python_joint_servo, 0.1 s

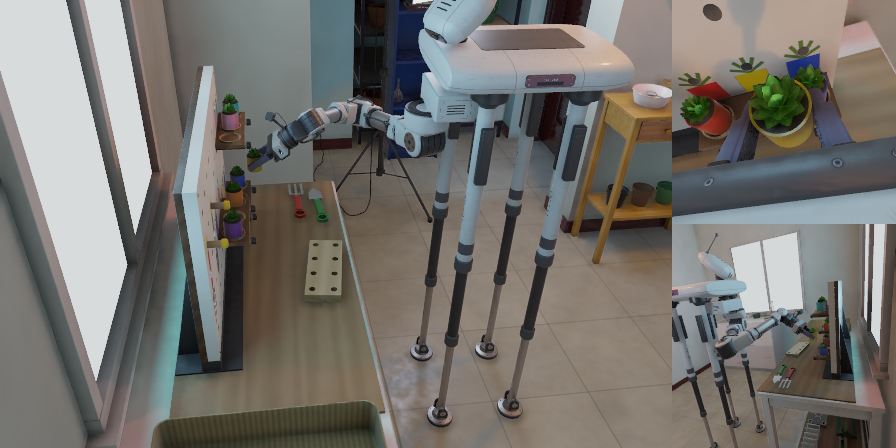R joints 68 82 -76 133 -135 80 62, 769 -27 229, 82 -2 -57, -2 -100 0, 47. Torso joints 619. Base. Camera 670 1679 1116, -8 -83 -55, -100 9 0
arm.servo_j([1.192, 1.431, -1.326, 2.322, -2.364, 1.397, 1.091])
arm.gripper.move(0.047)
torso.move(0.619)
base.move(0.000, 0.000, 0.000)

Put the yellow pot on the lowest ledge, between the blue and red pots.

arm.servo_j([1.098, 1.399, -1.400, 2.267, -2.453, 1.370, 1.115])
arm.gripper.move(0.042)
